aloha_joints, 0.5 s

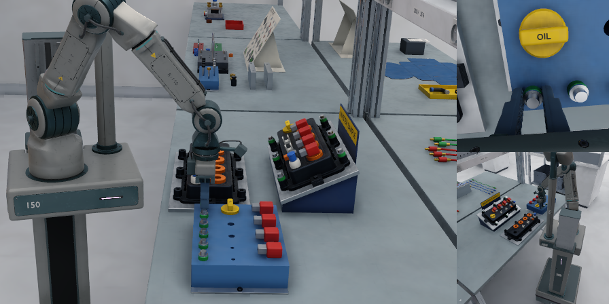R joints -24 31 35 118 -29 39 3, 323 349 79, 0 0 -100, 97 -26 0, 20. Torso joints 556. Base. Camera 1747 -27 780, -89 27 -36, 28 96 3
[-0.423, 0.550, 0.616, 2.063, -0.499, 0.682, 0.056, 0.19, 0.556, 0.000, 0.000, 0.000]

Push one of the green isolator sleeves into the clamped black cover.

[-0.549, 0.482, 0.666, 2.066, -0.436, 0.739, 0.181, 0.08, 0.556, 0.000, 0.000, 0.000]
